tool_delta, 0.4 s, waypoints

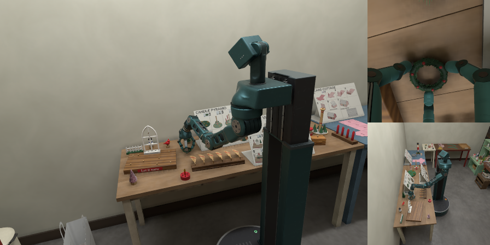R -51 759 1430, 0 100 0, 84 0 -54, 64, tips 0 -41 152, 35 20 152, -35 20 152. Base. Camera 783, -4 36 93, 100 10 0

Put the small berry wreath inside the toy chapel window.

R442497437505530477485t500511498i486492496m514492496 B500500500
